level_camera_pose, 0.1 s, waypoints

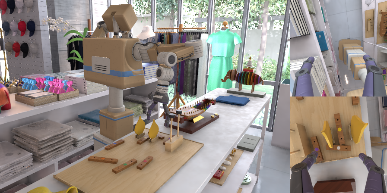R 65 412 1104, -13 98 -12, -68 0 74, 110, tips 0 -64 147, 0 63 147. L -147 243 2015, 0 100 0, 73 0 -69, 126, tips 0 75 146, 0 -74 147. Base. Camera 498, 0 25 97, 100 -1 0
R516603526487598488432500574110t500500500i500500500 L463561754500600500573500431126t500500500i500500500 B500500500

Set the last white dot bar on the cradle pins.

R515604525487598488432500573112t500499500i500501500 B501500500
